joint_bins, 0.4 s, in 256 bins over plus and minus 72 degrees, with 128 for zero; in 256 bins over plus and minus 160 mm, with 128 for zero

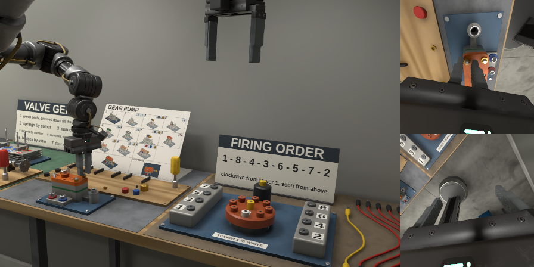R joints -31 146 40 90 -83 45 128, 499 -389 486, 0 0 -100, 0 -100 0, 110. L joints 89 33 -111 118 -71 -11 96, 427 225 95, 0 0 -100, -97 -22 0, 17. Torso joints 867. Camera 36 -891 484, 60 77 -22, 79 -61 3

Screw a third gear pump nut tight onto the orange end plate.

128 129 128 127 127 129 127 255 129 127 126 128 130 128 191 40 125
